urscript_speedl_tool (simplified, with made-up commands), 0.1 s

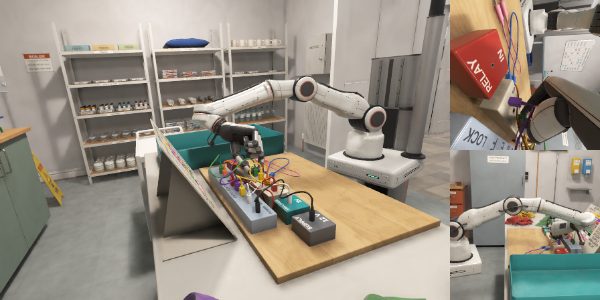R 79 308 782, 15 62 -77, 99 -5 16, 0, tips 19 54 175, 22 83 177, 10 64 89, -14 61 79, -31 59 72. Base. Camera 388, -2 29 96, 100 6 0

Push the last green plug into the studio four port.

speedl(in_tool([-0.005, 0.003, -0.004, 0.00, 0.00, 0.00]), a=5)
rq_move(255)
set_thumb([0.000, 0.000, 0.000])
set_index([0.000, 0.000, 0.000])
set_middle([0.000, 0.000, 0.000])
set_ring([0.000, 0.000, 0.000])
set_little([0.000, 0.000, 0.000])
set_base([0.000, 0.000, 0.00])
